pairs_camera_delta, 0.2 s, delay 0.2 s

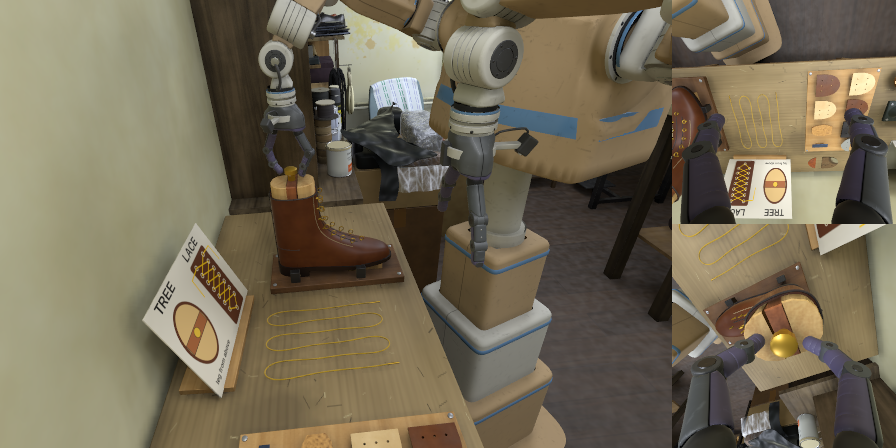R -105 -125 881, 5 85 52, -93 -15 34, 41, tips 0 -29 146, 0 28 146. L 182 4 574, 5 85 52, 8 51 -85, 126, tips 0 75 146, 0 -74 147. Base. Camera 642, -5 -86 -51

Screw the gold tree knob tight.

R: position x=+0 y=+0 z=+0 grip=-16 thumb thumb_x=+0 thumb_y=+9 thumb_z=+0 index index_x=+0 index_y=-9 index_z=+1 | L: position x=+0 y=+0 z=+0 | base forward=+0 left=+0 turn_left=+0.0
